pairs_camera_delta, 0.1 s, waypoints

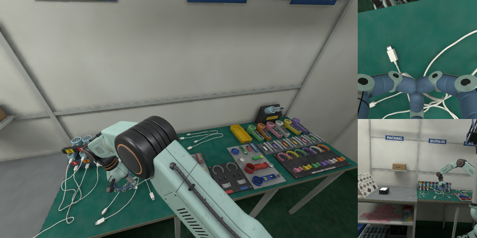R -227 317 650, 34 82 46, -86 7 50, 1, tips 0 -9 131, 5 2 133, -10 5 132. Base. Camera 731, 0 -81 -59

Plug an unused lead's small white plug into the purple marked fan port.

position x=-18 y=-23 z=+15 rotation rx=+4.0 ry=-18.5 rz=-13.2 grip=-1 thumb thumb_x=+0 thumb_y=+4 thumb_z=-2 index index_x=-10 index_y=-4 index_z=-8 middle middle_x=+10 middle_y=-4 middle_z=-7 | base forward=+0 left=+0 turn_left=+0.0
